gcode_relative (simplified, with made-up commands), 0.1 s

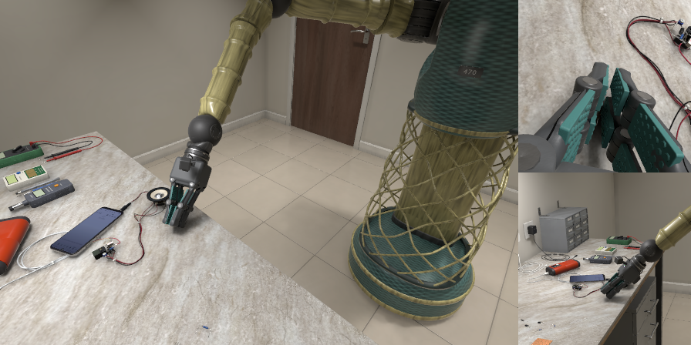R 1016 -350 30, 68 28 -68, 38 -93 0, 7. Camera 1236 153 481, -60 -59 -53, -70 71 -1

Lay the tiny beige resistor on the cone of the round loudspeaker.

G91 G1 X0.0 Y-0.1 Z0.0 A0.0 B0.0 C0.0 S0.0
